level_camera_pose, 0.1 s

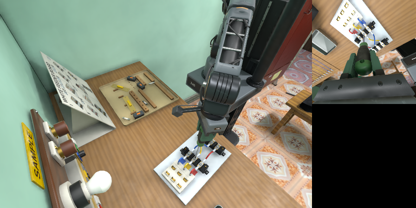R 159 467 324, -1 100 0, -12 0 99, 31. Base. Camera 1484, 0 72 70, 100 0 0
R540617331499600500488500599031 B500500500

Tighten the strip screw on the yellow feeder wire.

R540616331499600499440500580022
